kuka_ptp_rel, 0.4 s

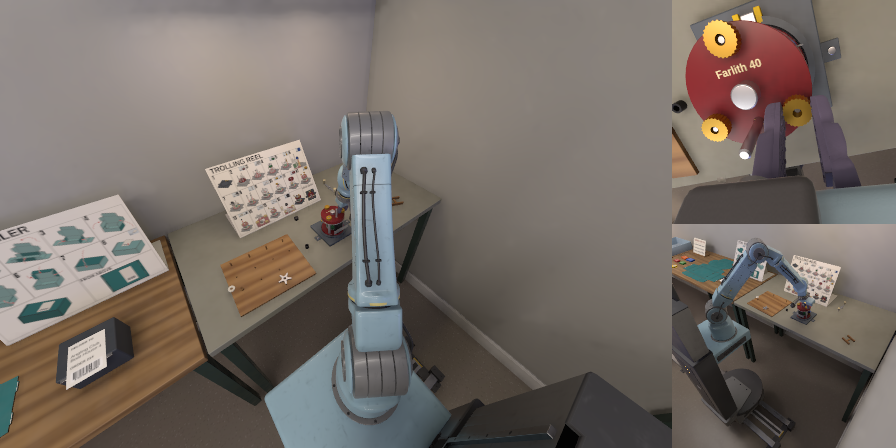R joints 34 38 -1 103 17 29 -59, 538 -299 919, 31 -2 -95, -8 -100 0, 19. Torso joints 520. Base. Camera 5 135 1511, 57 -44 -70, -61 -79 0

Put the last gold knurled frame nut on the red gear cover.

PTP_REL {A1 -0.05, A2 -0.11, A3 -0.03, A4 -0.01, A5 -0.03, A6 0.09, A7 0.05}
GRIP(33.9)
